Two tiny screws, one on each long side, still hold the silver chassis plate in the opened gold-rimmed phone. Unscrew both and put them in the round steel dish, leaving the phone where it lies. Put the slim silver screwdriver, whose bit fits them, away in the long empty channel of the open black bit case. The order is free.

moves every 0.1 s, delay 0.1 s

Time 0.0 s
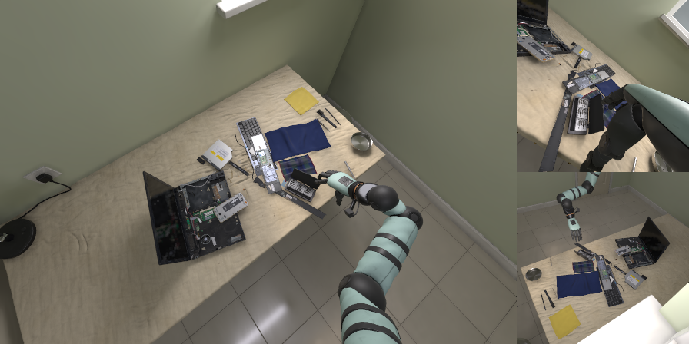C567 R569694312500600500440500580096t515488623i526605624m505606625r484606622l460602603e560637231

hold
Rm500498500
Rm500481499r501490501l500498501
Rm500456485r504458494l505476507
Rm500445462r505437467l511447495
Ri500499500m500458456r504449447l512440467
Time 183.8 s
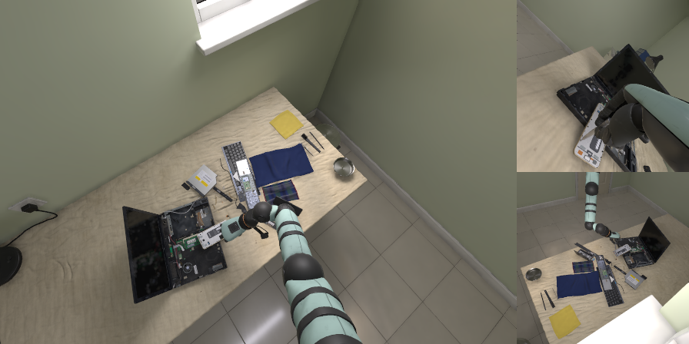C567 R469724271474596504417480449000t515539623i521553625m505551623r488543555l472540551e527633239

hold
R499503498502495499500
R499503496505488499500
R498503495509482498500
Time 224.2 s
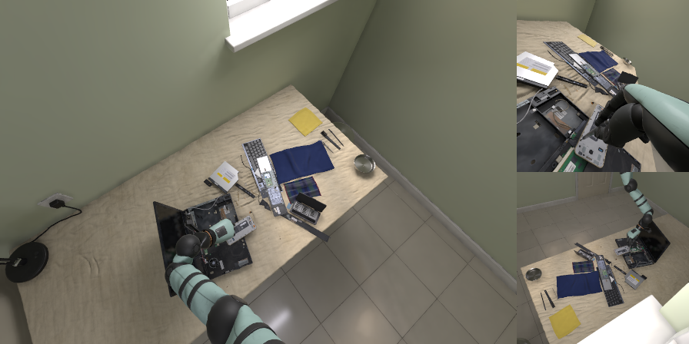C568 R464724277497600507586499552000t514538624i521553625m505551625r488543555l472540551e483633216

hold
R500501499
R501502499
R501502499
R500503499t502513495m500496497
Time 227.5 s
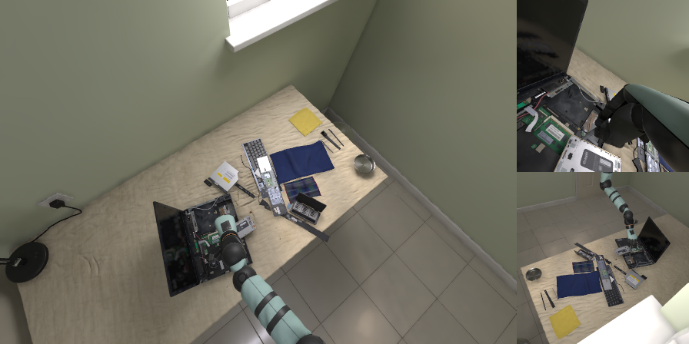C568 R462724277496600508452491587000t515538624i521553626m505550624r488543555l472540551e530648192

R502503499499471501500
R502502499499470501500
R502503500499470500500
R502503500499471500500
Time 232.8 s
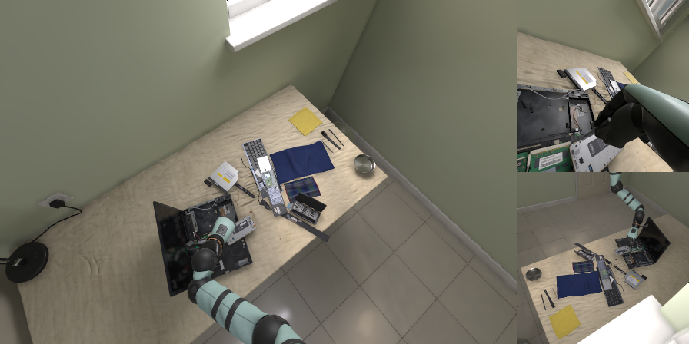C568 R462723278500600509540492591000t514539624i521553625m505551624r488543555l472540551e507645203

R504500500498541504500t503516494
R505500499498535505500
R504500498498523503500
R501500500499510501500
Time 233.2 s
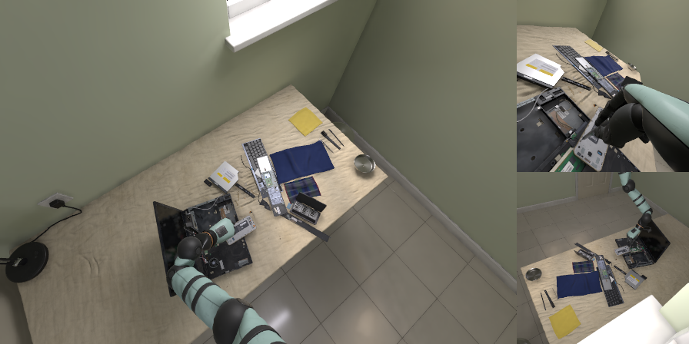C568 R464723277497600508583498555000t515539624i521553625m505551624r488543555l472540551e486635213

R500501500t502513495i499489495m500496498
Rt501510497i499491497m500497499
hold
hold
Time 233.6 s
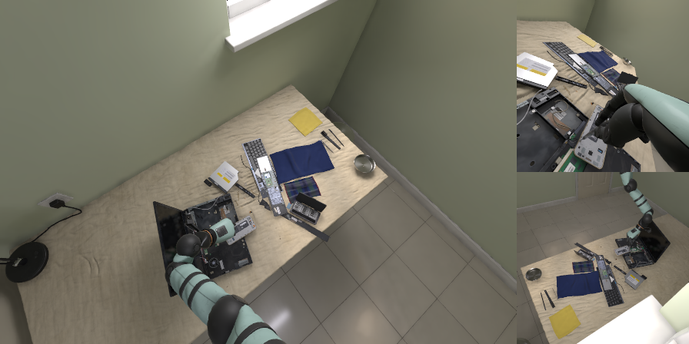C568 R464724277497600507586499552000t515538624i521554626m505551624r488543555l472540551e483634216

hold
R499500499
hold
R499501499
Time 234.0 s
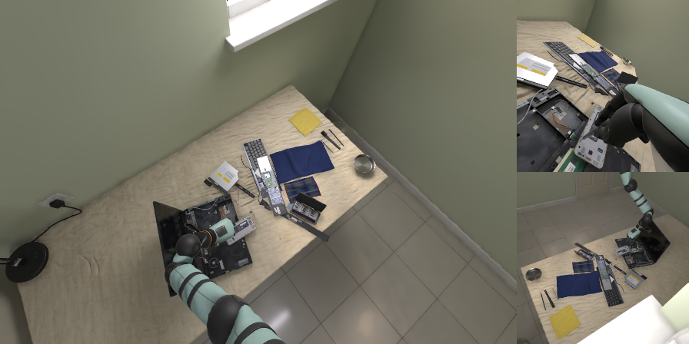C568 R464724277497600507586499552000t515538624i521553626m505551624r488543555l472540551e483633216

R500502500
R500502500
hold
Rt502512496i499490496
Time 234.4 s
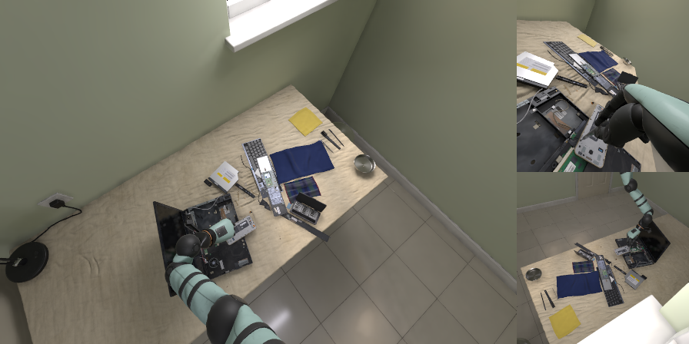C568 R464724277497600507586499552000t515538624i521553626m505551624r488543555l472540551e483633216

Rt502514495i499489495m500496498
Rt502516494i499488495m500495498
Rt502517493m500495497
hold
hold
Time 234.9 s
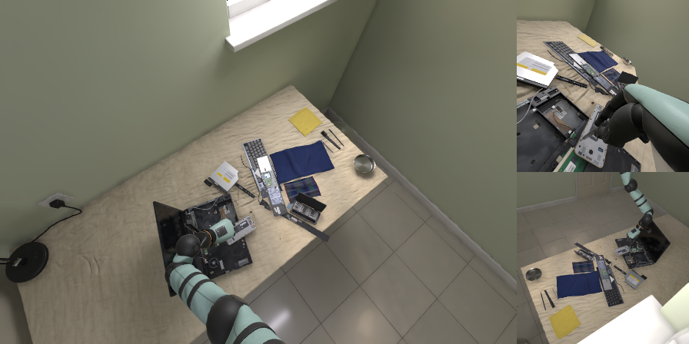C568 R464724277497600507586499552000t515538624i521553626m505551624r488543555l472540551e483633216

R500501500t501513495i499489495m500496498
Rt501510497i499491496m500497499
Rt501511496i499490496
Rt501511497i499491497
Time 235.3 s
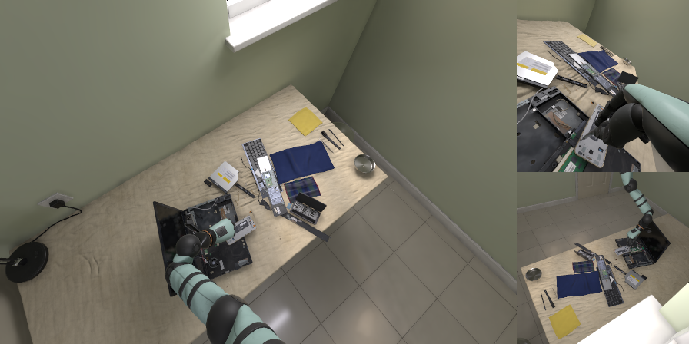C568 R464724277497600507586499552000t515538624i521553625m505551624r488543555l472540551e483633216

R500502499t502513495i499490496
Rt502515495i499489496m500496498
R501502499t502517494i499488495m500495498
R500503499500496499500
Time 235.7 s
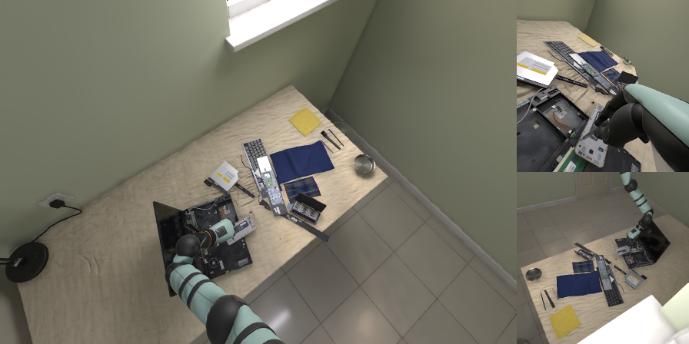C568 R463724277497600507586499552000t515538624i521553626m505551624r488543555l472540551e483633216

R499502499500490497500
R498502499500482496500
R498503500501475495500
R498503499501472495500
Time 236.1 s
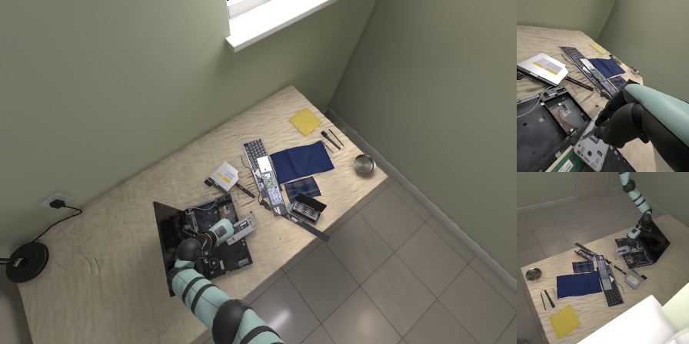C568 R463724277500600507574495567000t515538624i521553626m505551624r488543555l472540551e486635213

R498502499501471497500
R500503499500470498500
R501503499500470498500
R500503499500470499500
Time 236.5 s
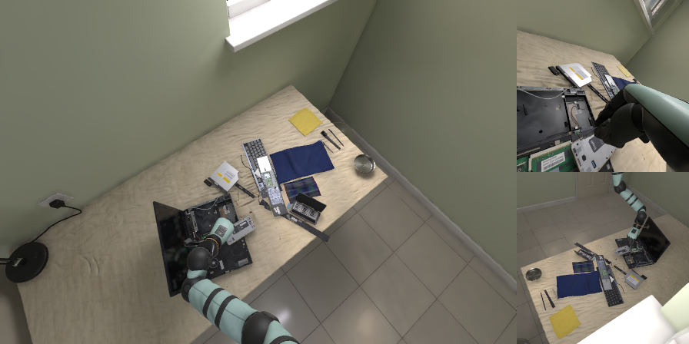C568 R462724277502600508537492592000t515538624i521553626m505550624r488543555l472540551e501643205

R502503499500470499500
R503503499500470500500
R502503499500470501500
R503503498500470501500
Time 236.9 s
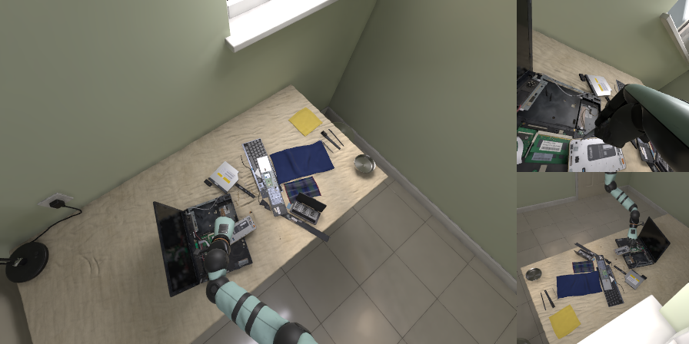C568 R461724277499600509493491599000t515538624i521553626m505550624r488543555l472540551e520647199

R503503498500470500500
R503503499500470500500
R502503499500470501500
R502503498500471501500
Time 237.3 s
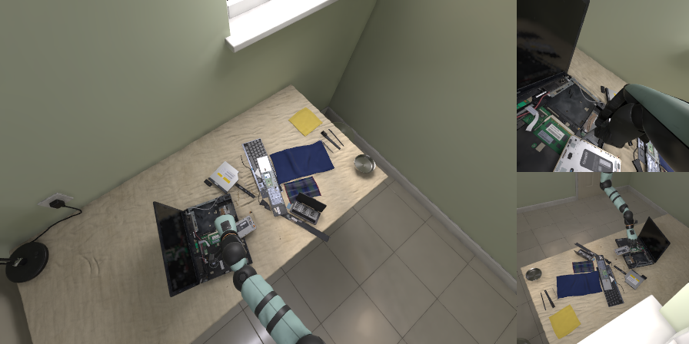C568 R462724278496600508451491587000t515538624i521553626m505550624r488543555l472540551e530648193

R502503499499470501500
R502502500499470501500
R503502500500470500500
R502502499499470500500
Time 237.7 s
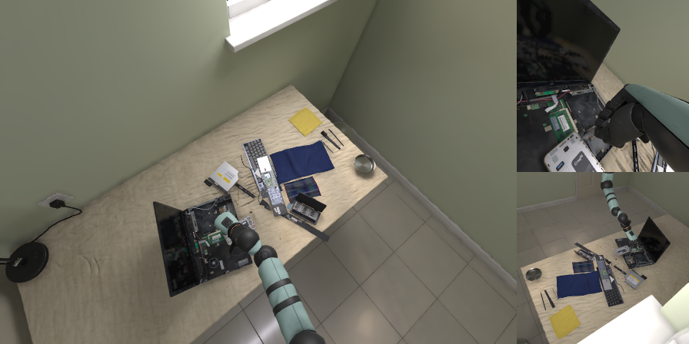C568 R462724277493600505418491557000t515538624i521553626m505550624r488543555l472540551e528648195

R502502500499470500500
R502502500500470500500
R501502499500470500500
R502502499501471500500
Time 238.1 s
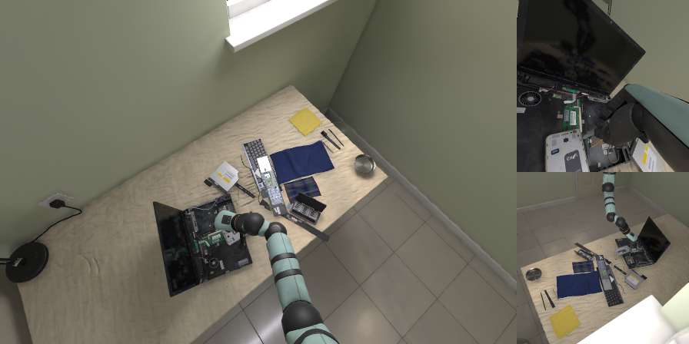C568 R462724277491600503402491515000t515538624i521553626m505550624r488543555l472540551e525646210

R502502498502471500500
R501503496502470499500
R501502497503470498500
R501502496504470498500
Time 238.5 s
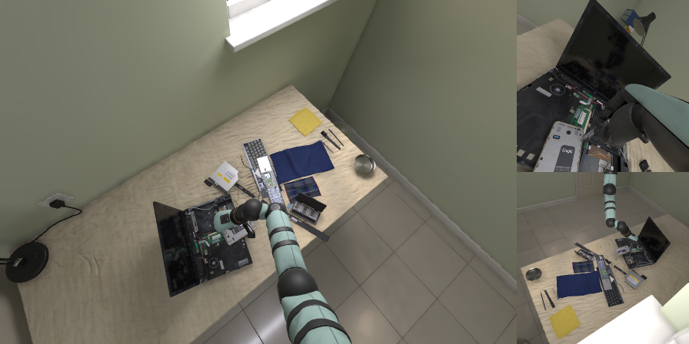C568 R462724277491600503405492471000t516538624i521553626m505549624r488543555l472540551e522641229

R501503494504470498500t500516494m500497498
R500502494505470497500
R501502494507470497500
R501502493507470497500
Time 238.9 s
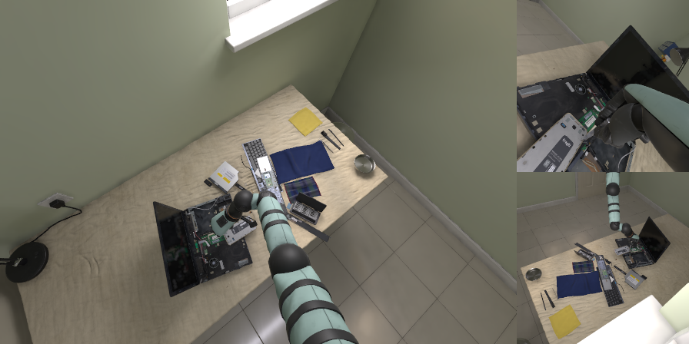C568 R463725275492599506423498436000t516538624i521554626m505549624r488543555l472540551e517633243

R501502493507471496500
R501502495506474496500
R501502496505479496500
R501501498503486497500
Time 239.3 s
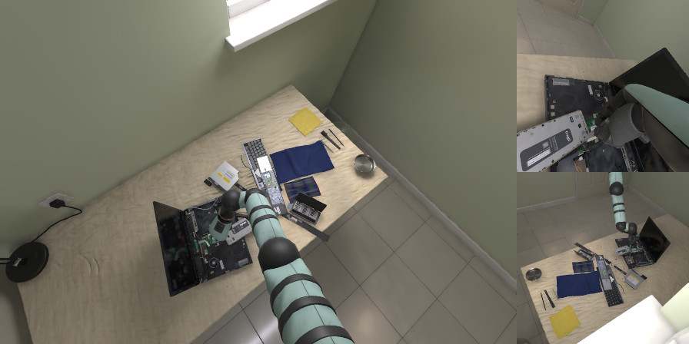C568 R463725273492599514460510409000t516539624i521554626m505550624r488543555l472540551e511630247

Rt499516494
hold
hold
hold
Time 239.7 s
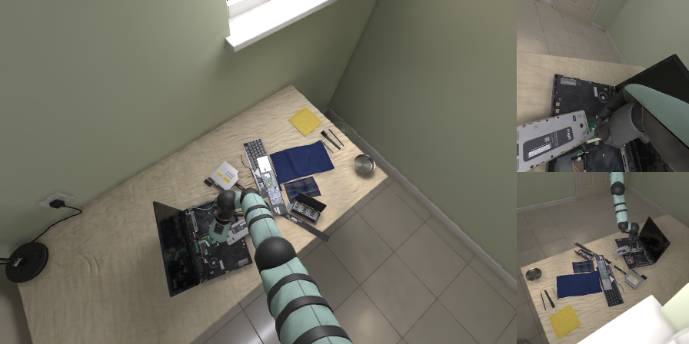C568 R463725272493599515468512406000t515539624i521554626m505550624r488543555l472540551e509629247

hold
R500500500
R500498501
R500497501t499513495i499488495m500498499
R500496500499502500500t499510496i499490496m500498499
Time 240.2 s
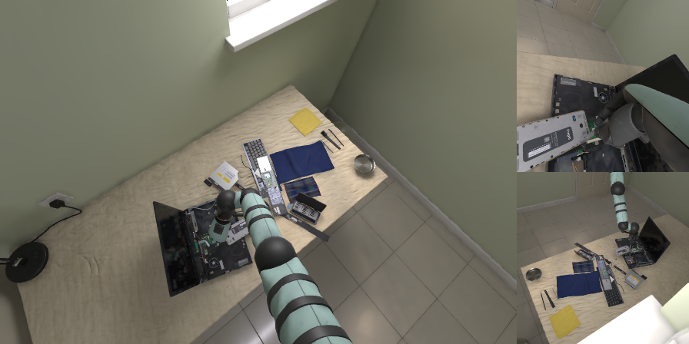C568 R463725272493599515468512406000t515539624i521554626m505550624r488543555l472540551e509629247

R500497501497511502500
R499497504495523503500t501511497
R500498506491536504500t501512496
R499499508489545505500
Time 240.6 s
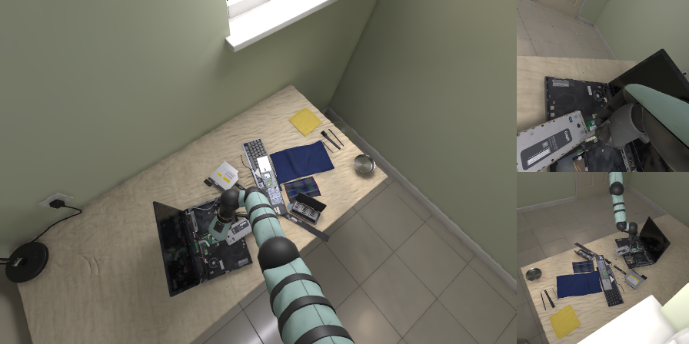C568 R463723273493599512451508413000t514538624i521553626m505551624r488543555l472540551e511630247

R500500508490548505500t501514495i499489496m500496498
R499500506491549504500t501516494i499488495m500495498
R499500504493548503500
R498500503495546502500
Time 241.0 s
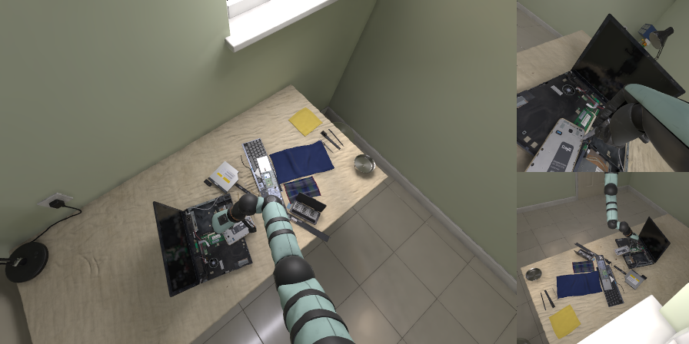C568 R463723276492600502406493466000t514538624i521553626m505551624r488543555l472540551e521639234

R498501501497544501500t502516494m500495497
R499500501500542500500
R499499499501539500500
R500499499501535500500
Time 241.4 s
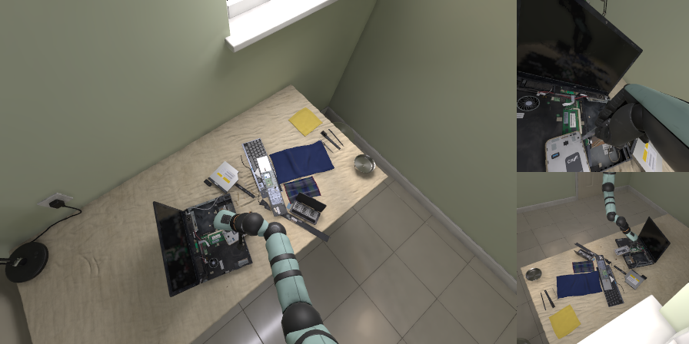C568 R462723277492600501406492532000t514538624i521553626m505551624r488543555l472540551e525647206

R500500500501532499500
R500500500501532499500
R499500499501531499500
R500500499502530499500
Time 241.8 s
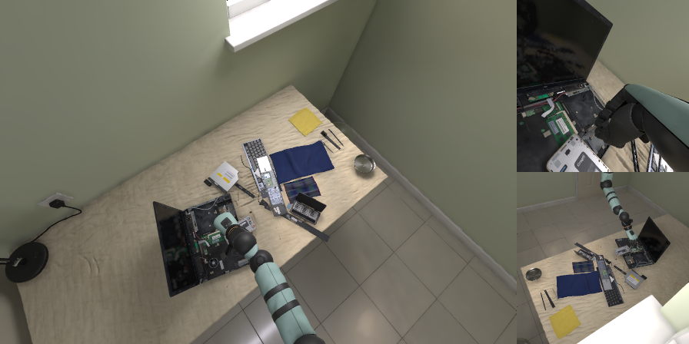C568 R462723277493600504429492570000t514538624i521553626m505551624r488543555l472540551e529648192

R500500500502531499500
R499500500501532499500
R498499500500532499500
R498500499500533499500
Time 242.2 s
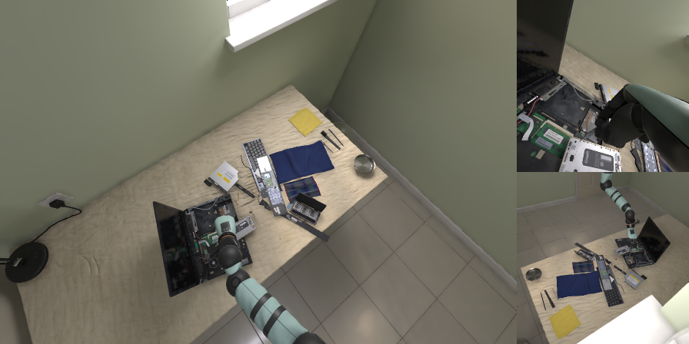C568 R462723277497600508474491596000t514538624i521553626m505551624r488543555l472540551e528648195

R499501500500537499500
R499500500500541500500
R500499500500543501500
R502500499499545503500
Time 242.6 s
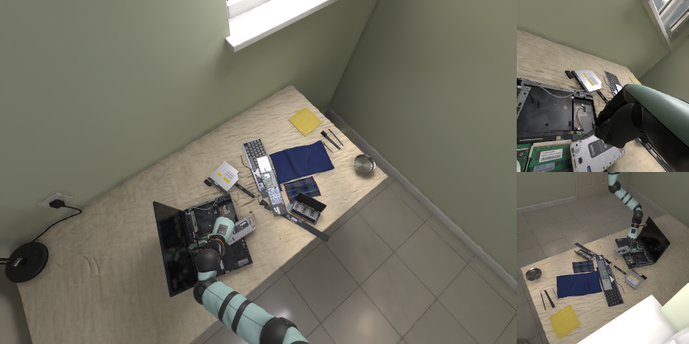C568 R462723277500600509529492595000t514538624i521553626m505551624r488543555l472540551e508645203

R503500499498543504500
R505500500498536504500
R505500499498526504500
R503500499499513502500t503516494m500494497
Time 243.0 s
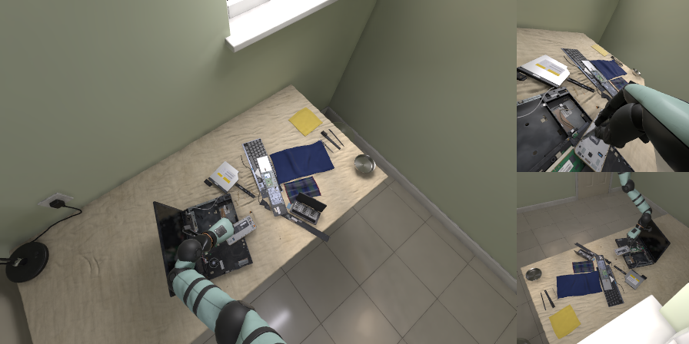C568 R463724277498600508579497561000t514538624i521553625m505551624r488543555l472540551e486635213

Rt503515495m500495498
Rt502511496i499491496m500497498
R500500500
hold
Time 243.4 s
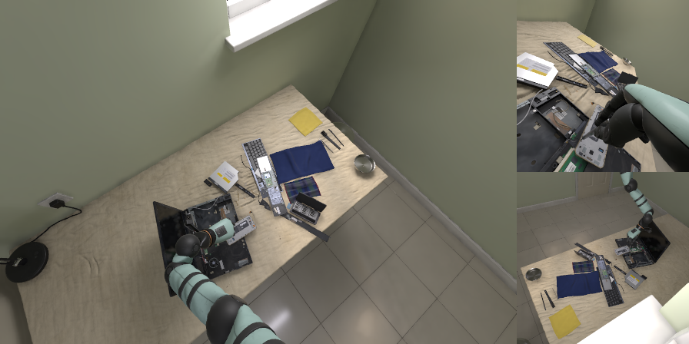C568 R463724277497600507586499552000t515538624i521553625m505551624r488543555l472540551e483633216

hold
hold
R501500499
R501500498
R501500498
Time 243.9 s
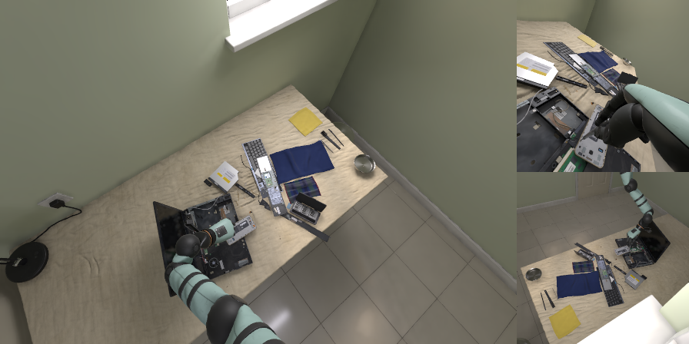C568 R464724277497600507586499552000t515538624i521553625m505551624r488543555l472540551e483633216

hold
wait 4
R499500501
hold
R500501500
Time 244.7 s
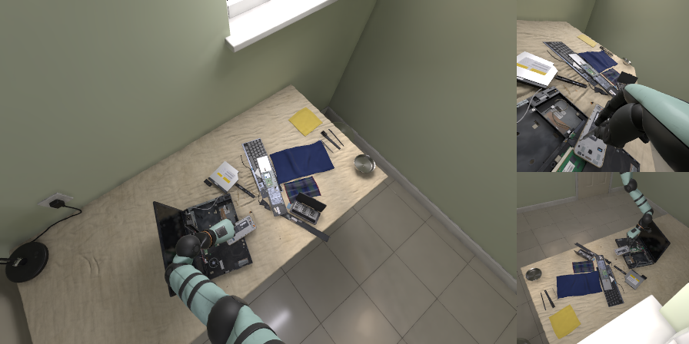C568 R464724277497600507586499552000t515538624i521553625m505551624r488543555l472540551e483633215

hold
R500502500
hold
hold
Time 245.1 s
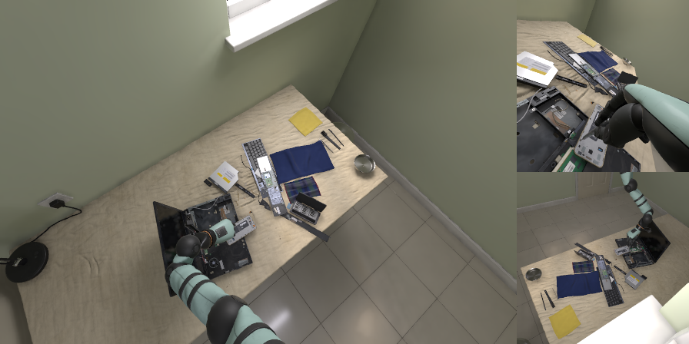C568 R464724277497600507586499552000t515538624i521553625m505551624r488543555l472540551e483633215

Rt502513496i499490496m500496499
Rt502515495i499489496m500495498
Rt503517494i499488495
Rm500495497
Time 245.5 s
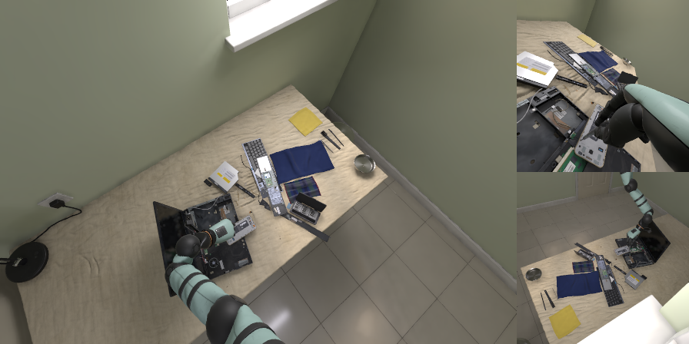C568 R464724277497600507586499552000t515538624i521553625m505551624r488543555l472540551e483633215

Rt502516494
hold
hold
hold
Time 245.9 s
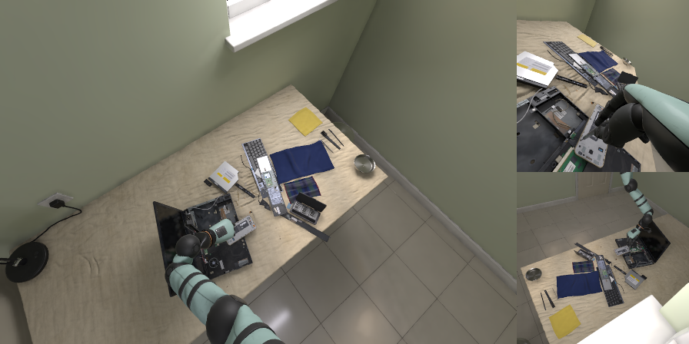C568 R464724277497600507586499552000t515538624i521553625m505551624r488543555l472540551e483633216

R500502500
hold
R500503499500499500500
R499503499500494499500
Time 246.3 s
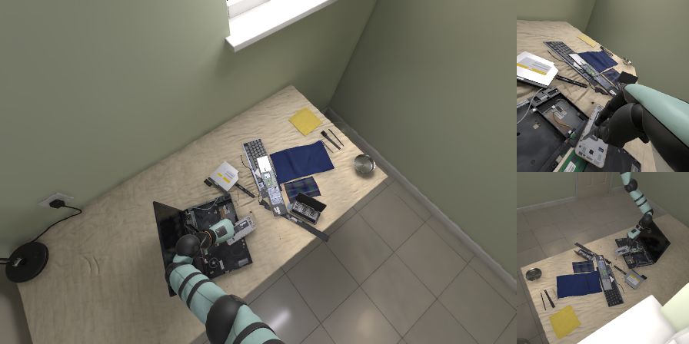C568 R463724277497600507586499552000t515538624i521553625m505551624r488543555l472540551e483633216

R498502499500488497500
R498502499500482496500
R498502499501478496500
R499502499501480496500
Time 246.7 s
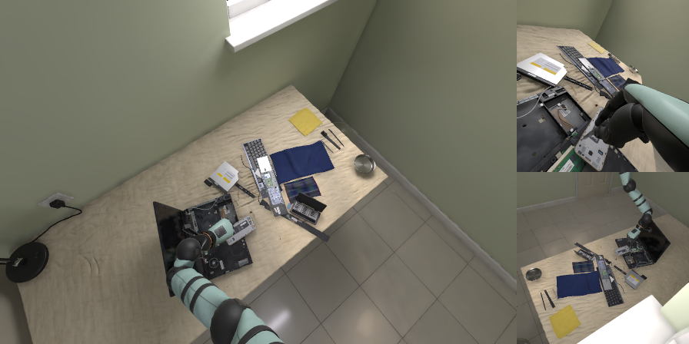C568 R463724277499600507578496562000t515538624i521553625m505551624r488543555l472540551e486636213

R499502499500485498500
R500502500500491499500
hold
R500502499
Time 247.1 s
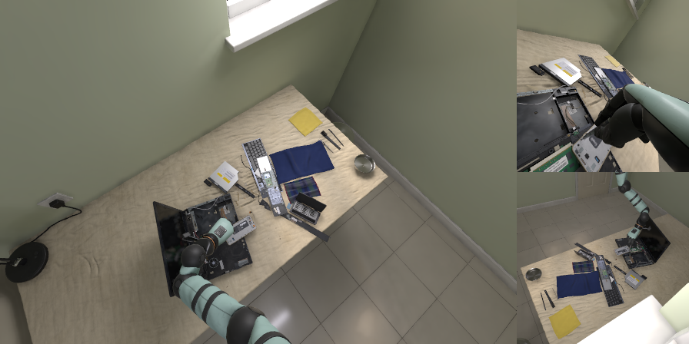C568 R462724277502600508559492581000t515539624i521553625m505551624r488543555l472540551e493640209

hold
hold
R501502499500494500500
R500502500500486499500
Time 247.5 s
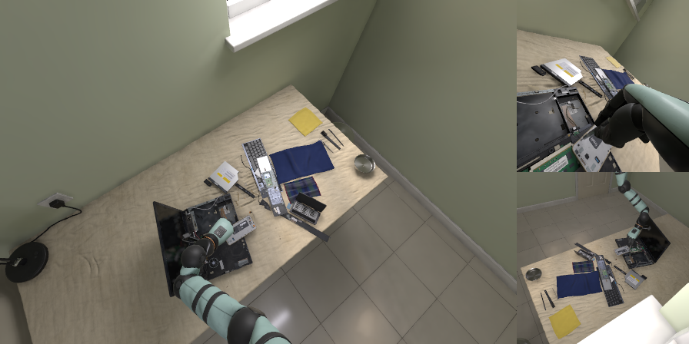C568 R462724277502600508557492582000t515538624i521553625m505551624r488543555l472540551e494640208

R501503500500479498500
R499502500500474498500
R502502499500472498500
R502503499500472499500
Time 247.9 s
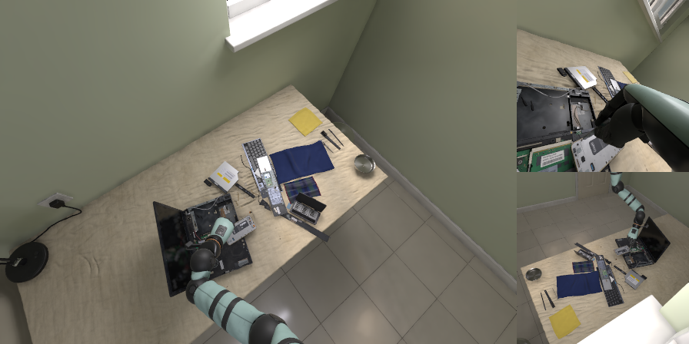C568 R461724277502600509527491596000t515539624i521553625m505551624r488543555l472540551e505644204

R502502499500472500500
R502502499500471501500
R502502499500471501500
R502502499500471501500
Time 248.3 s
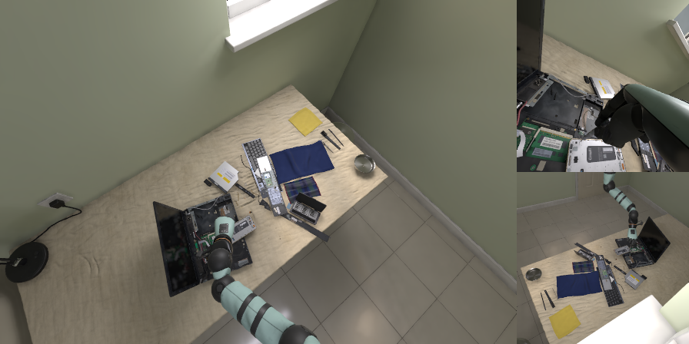C568 R462724277499600509485491598000t515539624i521553625m505551624r488543555l472540551e523647197

R502502499500471501500m500496499
R502502499500472500500
R502502499500472500500
R502502499499471501500
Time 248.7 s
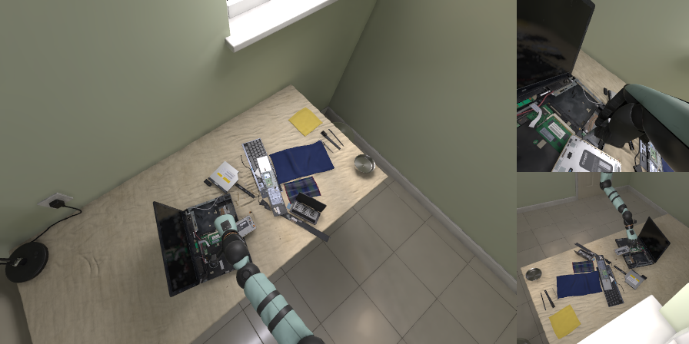C568 R462724277496600508445491583000t515539624i521553625m505550624r488543555l472540551e530648192

R502502499499471501500
R501502500500471501500
R502502500499471500500
R502502500499472500500
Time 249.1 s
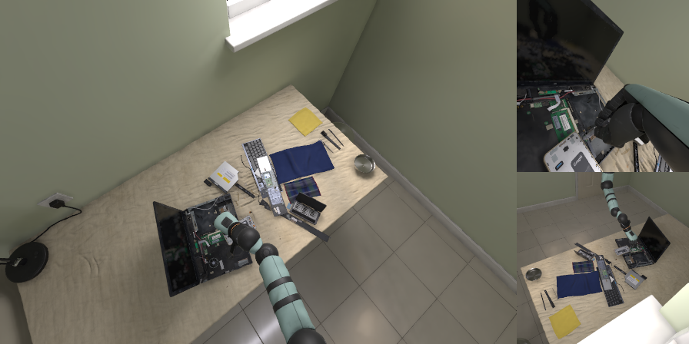C568 R462724277493600506418491557000t515539624i521553625m505550624r488543555l472540551e528648196

R501502500499472500500
R501502499499471500500
R502502499500471500500
R503502498501471500500
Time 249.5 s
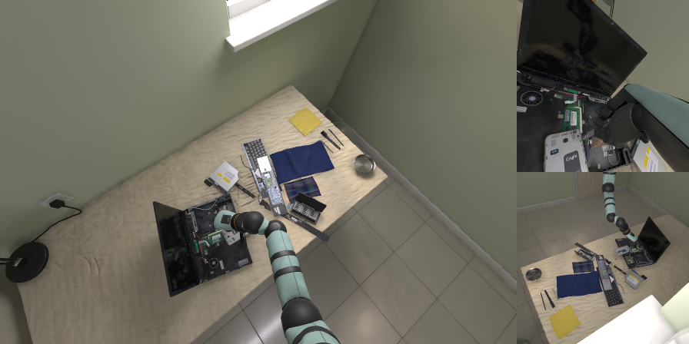C568 R462725277491600502401491513000t515539624i521553625m505550624r488543555l472540551e524646212

R502502497502471500500
R501502497503472500500
R501502497503472499500t500516494i499487495
R501502496503471498500
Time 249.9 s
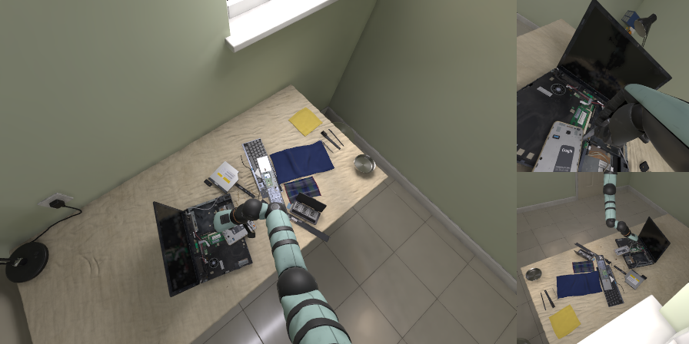C568 R462725276490599503405491470000t516539624i521554626m505550624r488543555l472540551e522640230

R500502495505471497500
R501502494506472497500
R501503493506472497500
R501503494506472497500
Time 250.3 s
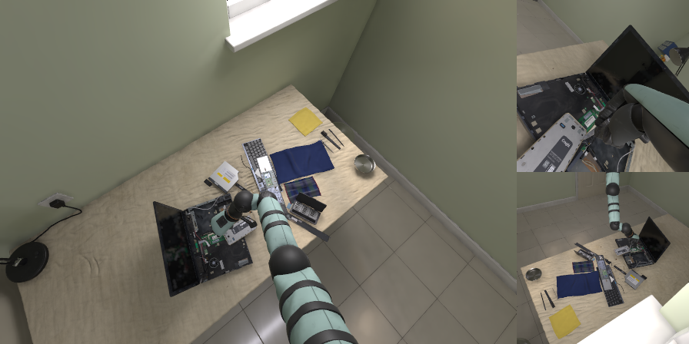C568 R463725275492599508426499433000t515539624i521553626m505550624r488543555l472540551e517634243

R501503495505477497500
R502502496504483497500
R502502498502491498500
R501502499
